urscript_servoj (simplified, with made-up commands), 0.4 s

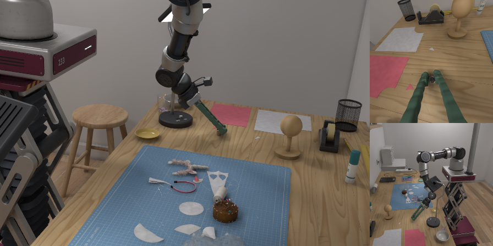R joints -19 87 29 100 -155 58 -34, 528 362 28, 66 23 -72, 33 -94 -1, 13. Torso joints 362. Camera 703 -1132 640, -18 91 -37, 97 22 7
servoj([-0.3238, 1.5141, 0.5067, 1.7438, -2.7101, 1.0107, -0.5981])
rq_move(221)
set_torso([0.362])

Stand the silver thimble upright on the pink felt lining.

servoj([-0.3142, 1.4825, 0.5164, 1.7795, -2.6982, 1.0161, -0.6043])
rq_move(233)
set_torso([0.364])
